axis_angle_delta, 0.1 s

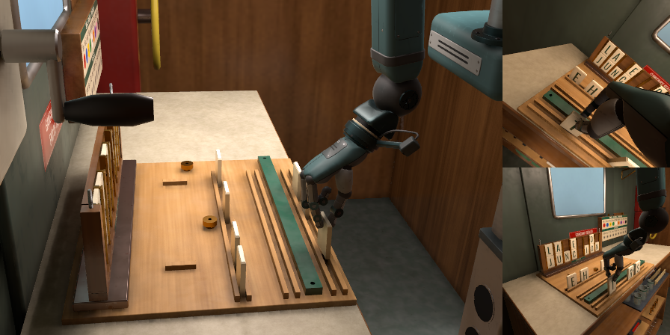R -24 405 85, -11 0 -99, -2 100 0, 0, tips 15 36 124, 17 54 126, 6 43 71. Base. Camera -870 670 597, 89 -15 -43, -15 -99 3

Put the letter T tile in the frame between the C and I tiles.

position: 0.0 -0.1 4.1; rotation: -0.75 0.40 0.53 0.1; thumb: 0.1 0.9 -0.3; index: 0.1 -0.9 -0.3; middle: 0.0 0.0 -0.2
base: 0.0 0.0 0.0
